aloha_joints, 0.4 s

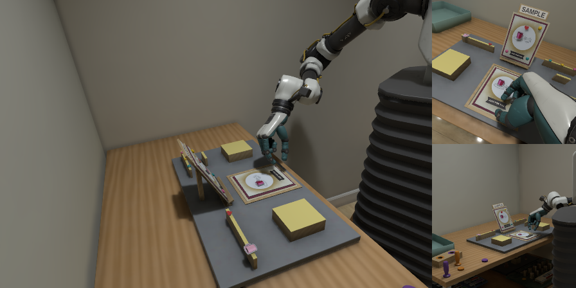R joints -31 51 128 24 -47 67, 352 -314 74, 10 41 -91, 93 -37 -6, 10, tips 15 29 124, 15 66 125, 6 43 75, -10 40 66, -22 39 59. Torso joints 387. Base. Camera 917 70 484, -57 -68 -46, -73 68 -9
[-0.549, 0.887, 2.227, 0.418, -0.816, 1.161, 0.11, 0.015, 0.029, 0.124, 0.015, 0.066, 0.125, 0.006, 0.043, 0.075, -0.010, 0.040, 0.066, -0.022, 0.039, 0.059, 0.387, 0.000, 0.000, 0.000]

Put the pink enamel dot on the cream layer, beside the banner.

[-0.794, 1.301, 2.167, 0.180, -0.518, 1.722, 0.10, 0.015, 0.029, 0.124, 0.015, 0.064, 0.125, 0.006, 0.043, 0.074, -0.010, 0.040, 0.066, -0.021, 0.039, 0.060, 0.387, 0.000, 0.000, 0.000]
